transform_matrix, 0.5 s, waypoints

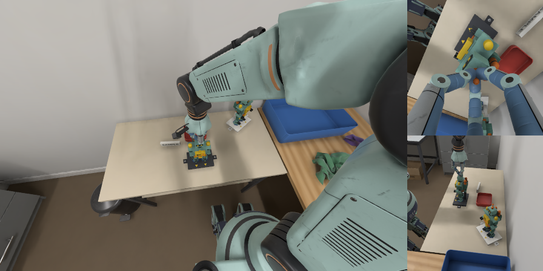R 326 207 230, 0 0 -100, 99 16 0, 0, tips 0 -6 146, 7 5 146, -8 5 146. Base. Camera 42 206 705, 53 -3 -85, -6 -100 0
matrix: -0.159 0.987 -0.002 0.326 0.987 0.159 0.002 0.207 0.002 -0.002 -1.000 0.230; gripper: 0.000; thumb: 0.000 -0.006 0.146; index: 0.007 0.005 0.146; middle: -0.008 0.005 0.146
base: 0.000 0.000 0.000

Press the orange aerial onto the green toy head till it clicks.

matrix: -0.159 0.987 -0.002 0.326 0.987 0.159 0.002 0.207 0.002 -0.001 -1.000 0.226; thumb: 0.000 0.004 0.141; index: -0.005 -0.003 0.139; middle: 0.005 -0.002 0.139
